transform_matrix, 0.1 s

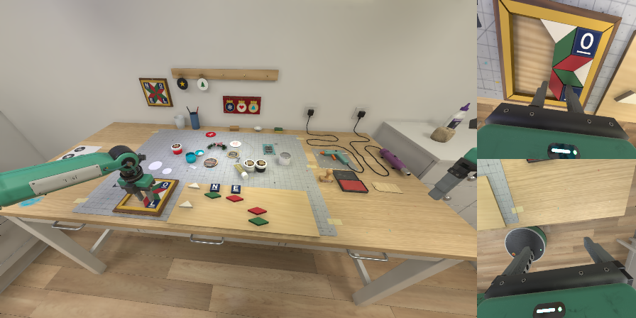R 408 -525 263, 0 0 -100, 0 -100 0, 110. L 550 398 33, 0 0 -100, -7 -100 0, 37. Base. Camera 141 2 562, 79 3 -61, 3 -100 0
right matrix: 1.000 0.001 -0.004 0.408 0.001 -1.000 -0.004 -0.525 -0.004 0.004 -1.000 0.263; gripper: 0.110
left matrix: 0.997 -0.071 0.004 0.550 -0.071 -0.997 -0.003 0.398 0.004 0.002 -1.000 0.033; gripper: 0.037
base: 0.000 0.000 0.000

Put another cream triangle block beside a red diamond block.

right matrix: 1.000 0.001 -0.004 0.408 0.001 -1.000 -0.003 -0.525 -0.004 0.003 -1.000 0.263
left matrix: 0.998 -0.067 0.003 0.550 -0.067 -0.998 -0.003 0.398 0.003 0.003 -1.000 0.038; gripper: 0.044
